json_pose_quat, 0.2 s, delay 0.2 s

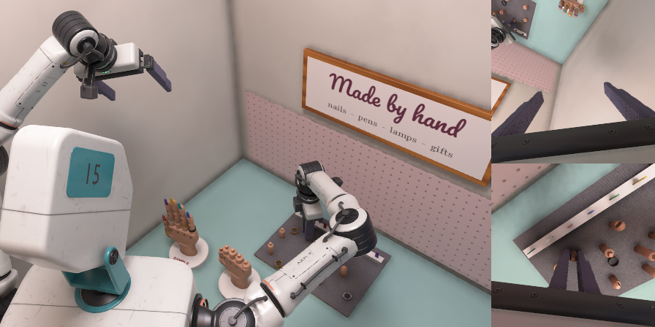R 529 -393 830, 0 0 -100, -97 -24 0, 16. L 496 15 1379, 56 -10 -82, -5 99 -15, 128. Base. Camera -338 -342 1930, 73 11 -68, 9 -99 -6
{"right": {"position": [0.529, -0.393, 0.830], "rotation": [0.000, 0.786, -0.618, 0.001], "gripper": 0.016}, "left": {"position": [0.496, 0.015, 1.379], "rotation": [0.292, -0.045, 0.953, -0.064], "gripper": 0.128}, "base": [0.000, 0.000, 0.000]}

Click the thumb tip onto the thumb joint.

{"right": {"position": [0.528, -0.391, 0.843], "rotation": [0.000, 0.789, -0.615, 0.001], "gripper": 0.000}}
